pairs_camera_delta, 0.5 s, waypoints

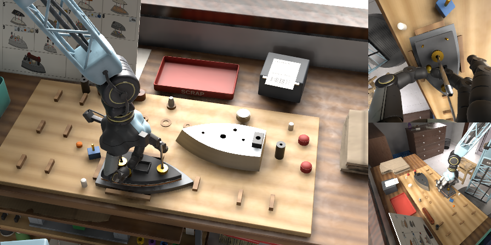R -131 112 1342, 3 71 71, 53 -61 59, 5, tips 0 -17 158, 30 95 176, 0 12 161, -30 102 174. Base. Camera 1088, -2 -71 -71

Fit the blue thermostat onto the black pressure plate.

position x=+0 y=-26 z=-26 grip=+27 thumb thumb_x=+0 thumb_y=-14 thumb_z=+0 index index_x=+0 index_y=+25 index_z=-15 middle middle_x=+0 middle_y=+16 middle_z=+0 ring ring_x=+0 ring_y=+14 ring_z=-10 | base forward=+0 left=+0 turn_left=+0.0
